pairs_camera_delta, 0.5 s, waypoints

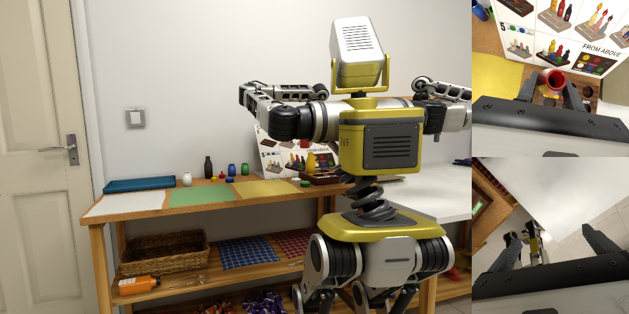R 720 -70 1019, 4 99 15, 97 -1 -22, 110. L 318 -108 1194, -11 74 67, 97 -6 24, 43. Base. Camera 301, -4 -99 -15

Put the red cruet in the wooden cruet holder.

R: position x=+0 y=+0 z=+0 rotation rx=+0.0 ry=+0.0 rz=+0.1 | L: position x=+91 y=+7 z=+29 rotation rx=+0.2 ry=+0.2 rz=-0.2 grip=-5 | base forward=+0 left=+0 turn_left=+0.0
